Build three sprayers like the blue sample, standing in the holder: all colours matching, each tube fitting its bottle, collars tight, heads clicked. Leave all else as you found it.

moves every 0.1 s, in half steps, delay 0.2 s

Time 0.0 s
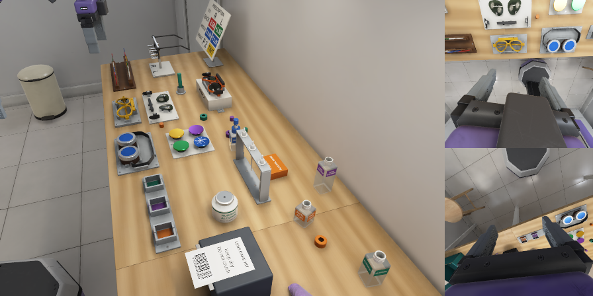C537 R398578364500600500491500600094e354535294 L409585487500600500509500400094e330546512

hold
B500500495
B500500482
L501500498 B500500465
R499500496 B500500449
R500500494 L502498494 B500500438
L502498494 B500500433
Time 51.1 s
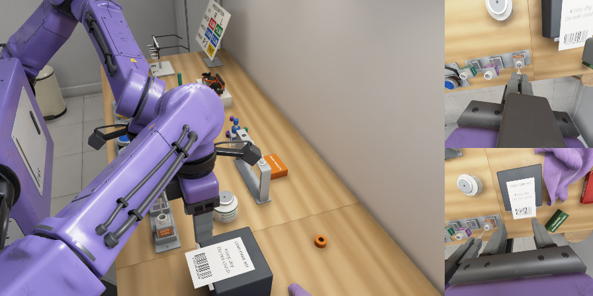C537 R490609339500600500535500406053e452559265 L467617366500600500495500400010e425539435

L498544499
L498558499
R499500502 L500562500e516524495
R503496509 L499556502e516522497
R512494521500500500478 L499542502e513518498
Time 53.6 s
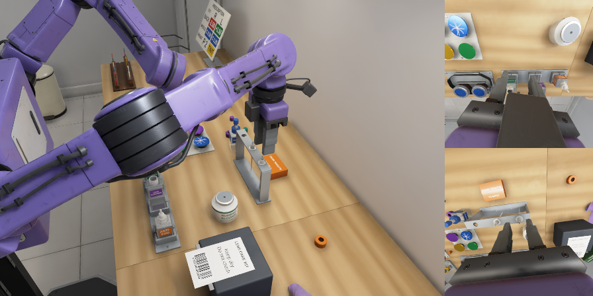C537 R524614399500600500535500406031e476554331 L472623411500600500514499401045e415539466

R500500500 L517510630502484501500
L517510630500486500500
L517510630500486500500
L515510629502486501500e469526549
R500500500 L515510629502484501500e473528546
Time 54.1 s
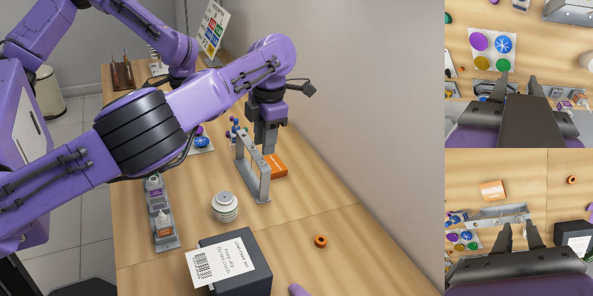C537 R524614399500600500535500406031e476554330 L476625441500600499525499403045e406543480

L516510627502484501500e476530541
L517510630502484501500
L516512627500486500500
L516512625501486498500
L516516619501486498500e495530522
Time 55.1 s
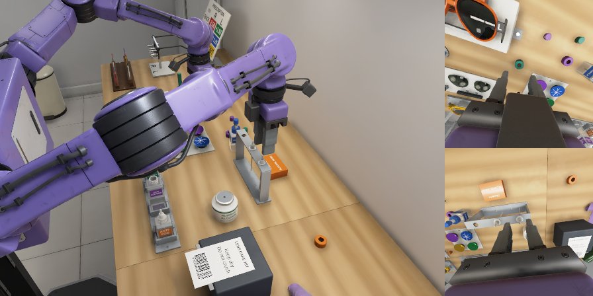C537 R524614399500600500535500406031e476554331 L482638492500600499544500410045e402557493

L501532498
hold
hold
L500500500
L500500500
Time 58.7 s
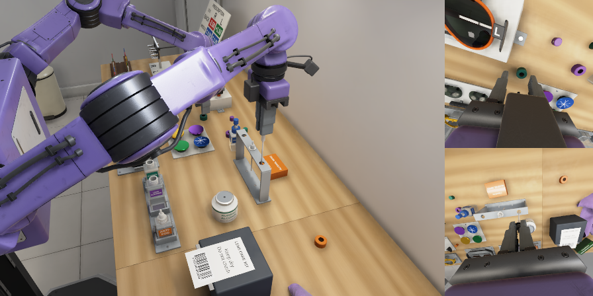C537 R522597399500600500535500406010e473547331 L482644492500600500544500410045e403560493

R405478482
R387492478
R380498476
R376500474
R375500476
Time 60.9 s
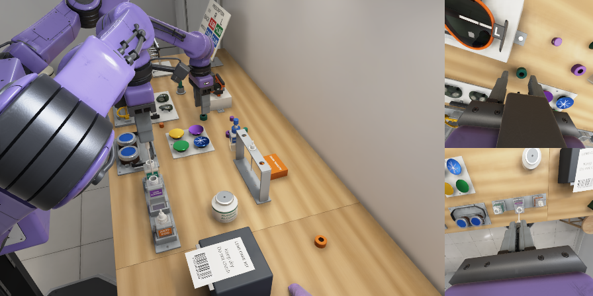C537 R460597387500600500535500406010e464537303 L482644492500600500544500410045e403560493

R503534499
R501552498
R501566498e515516505
R501572498e517518507
R500574500e518520510
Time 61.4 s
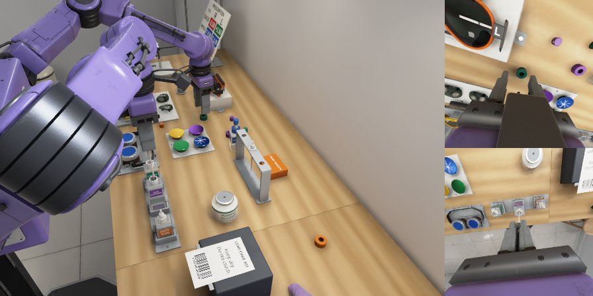C537 R461606386500600500535500406010e466539304 L482644492500600500544500410045e403560493

R500572500e519522512
R500564500e517520512
R500550500e514516509
R498534499e510512508
R498520499e507506504
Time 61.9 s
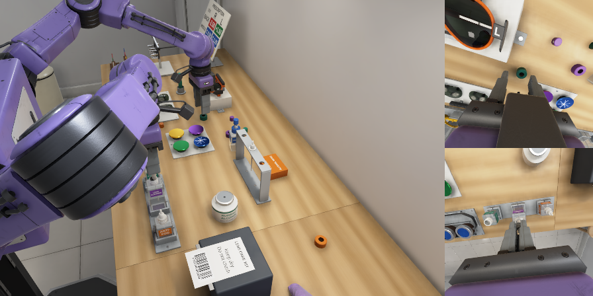C537 R461621386500600500535500406010e470544306 L482644492500600500544500410045e403560493

R500510500e504504501
R500504500500500500518e502502501
hold
hold
hold
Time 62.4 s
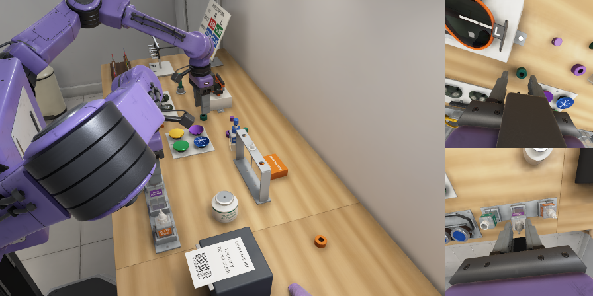C537 R461624386500600500535500406028e471545307 L482644492500600500544500410045e403560493

R500498500
R500486500
R502474501
R513456506
R529448514500498500503
R557454527
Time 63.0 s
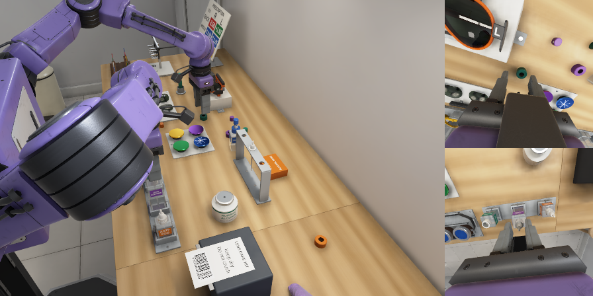C537 R462620387500600500535500406028e470544306 L482644492500600500544500410045e403560493

R584468538500496500500
R605480547500496500500
R614486552500494500500
R616488552500494500500
R617490553501494498500
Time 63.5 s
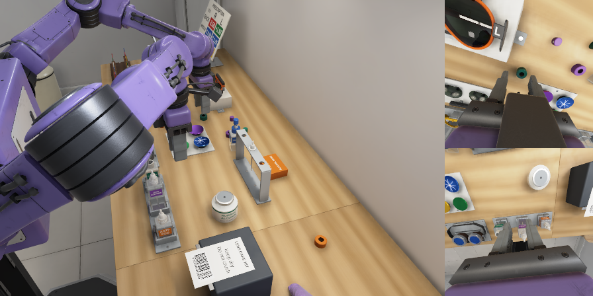C537 R480612395499600499538500407031e471543314 L482644492500600500544500410045e403560493

R617490553501494498500
R617490555501494498500
R613492554501494498500
R604496549
R583508537503496497500
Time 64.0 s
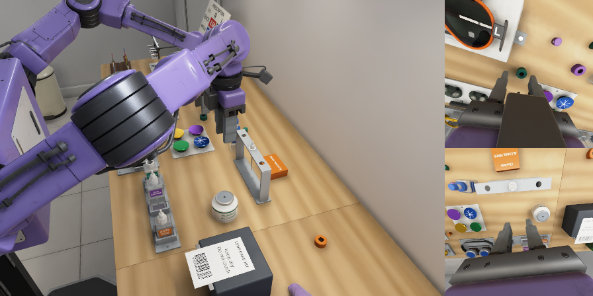C537 R507610408499600499542500409031e473549332 L482644492500600500544500410045e403560493

R557520525
R532526512501498498500
R513524504
hold
hold
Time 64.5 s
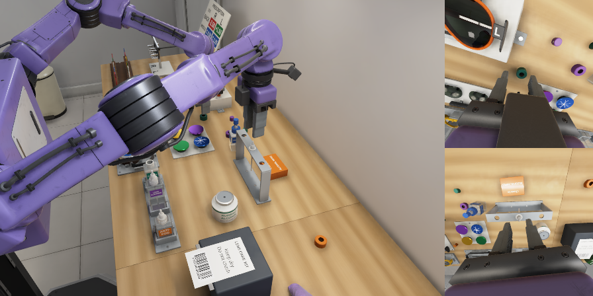C537 R519613413499600500544500410031e474556343 L482644492500600500544500410045e403560493

hold
R500506500
R500516500
R500530500
R500540500
R500542500
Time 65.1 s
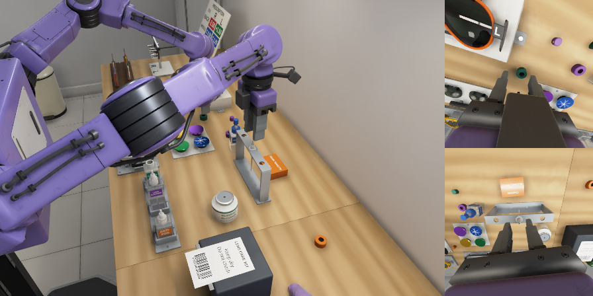C537 R519617413500600500544500410031e474557343 L482644492500600500544500410045e403560493

R500536500501500498500
R500524500
R500514500
hold
hold
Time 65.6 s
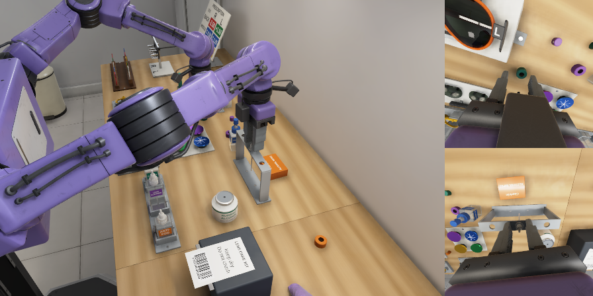C537 R519624413501600500544500410031e476560342 L482644492500600500544500410045e403560493

hold
R498500499500500500477
hold
hold
hold
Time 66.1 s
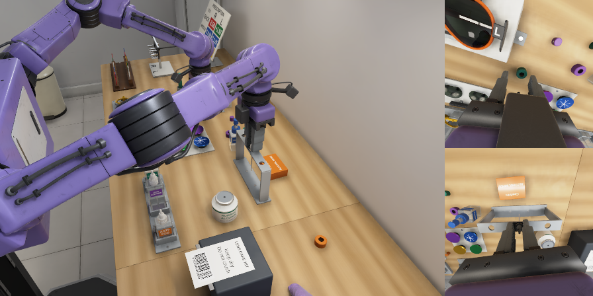C537 R519624413501600500544500410010e476560342 L482644492500600500544500410045e403560493

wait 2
R500496500
R500490500
R500476500
R500456500
R500434500
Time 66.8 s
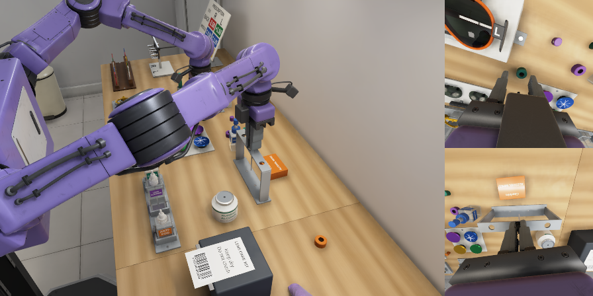C537 R519623413501600500544500410009e476559342 L482644492500600500544500410045e403560493

R500418500
R496414499
R490416499
R468432496
R439454493
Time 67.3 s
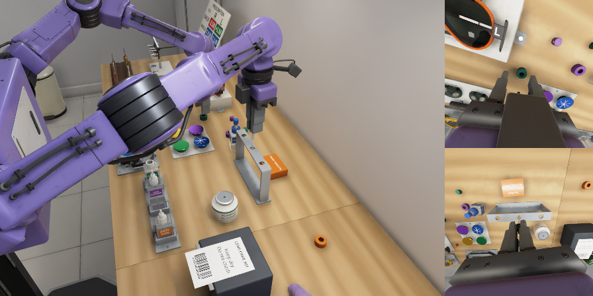C537 R519607413501600500544500410009e472553343 L482644492500600500544500410045e403560493

R409478489499500502497e488452448
R388496489499500502505
R374506486
R368510486
R368510486
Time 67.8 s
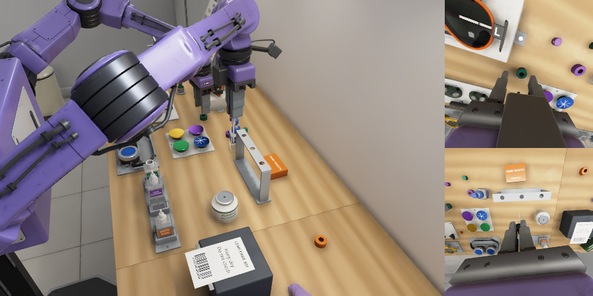C537 R502600412501600500544500410010e469543333 L482644492500600500544500410045e403560493

R368510486
R368510486
R368510486
R382514489
R402522491
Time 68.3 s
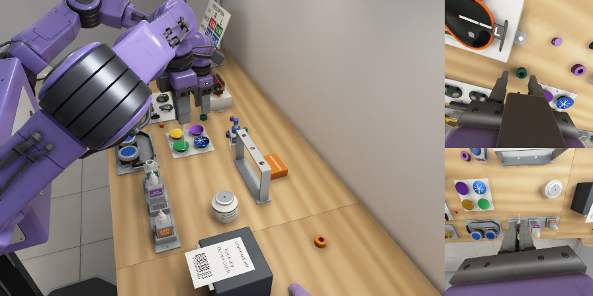C537 R471602409501600500544500410010e467538325 L482644492500600500544500410045e403560493

R433526493
R463524496
R485516499
hold
R500504500
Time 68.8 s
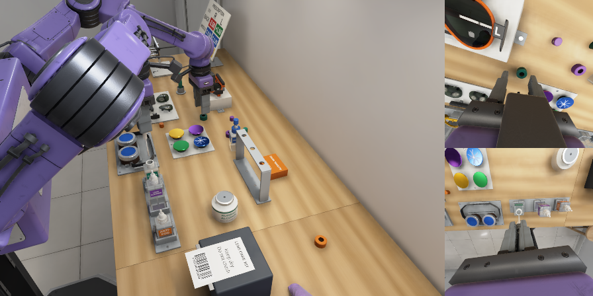C537 R454606407500600500544500410010e467538325 L482644492500600500544500410045e403560493

hold
hold
hold
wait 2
R502504501501500498500 L501506496500498500500
R504512501 L502512494
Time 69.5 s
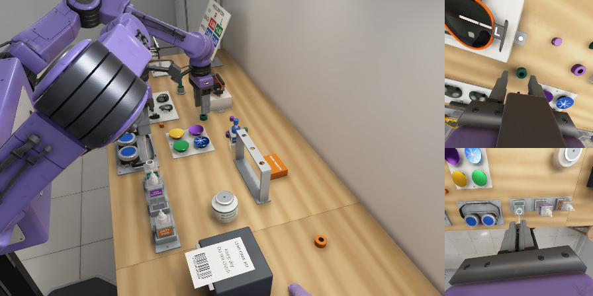C537 R454607407500600500544500410010e467538325 L482644492500600500544500410045e403560493

R506526500501500496500 L503522490
R506540500 L505530491e508516501
R504554501e508512509 L504532495
R500564500501500498500 L503528499
R500566500 L500520500
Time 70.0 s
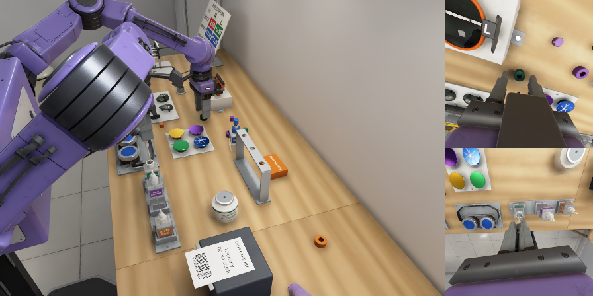C537 R455614407502600500544500410010e468540326 L483649490500600500545500411045e405562493

R498562499
R500552500 L499504497
R501542498 L501502498500500500460
R500528500 L500500500500500500460
R500518500 L500500500500500500463
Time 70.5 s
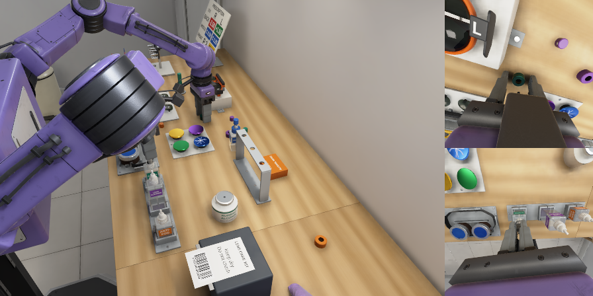C537 R455627407503600501544499410010e471544330 L483652490500600500545500411037e406563493

hold
R500504500500500500518 L500498500
L500494500
R500500500 L501484498500498500500
R501486498 L495466488500492500500
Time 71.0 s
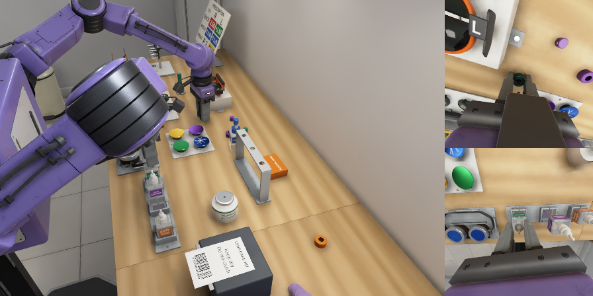C537 R455630407503600501544500410028e471545330 L483651490500600500545500411025e406563493

R501472496 L490444474500484500500
R513456492500498500500 L481428448500470500500
R530448485500496500517 L473420426500458500500e476438484
R559458473500494500500 L469422408499446502500e476434477
R583478460499492502500 L466428398499440502500e479432468
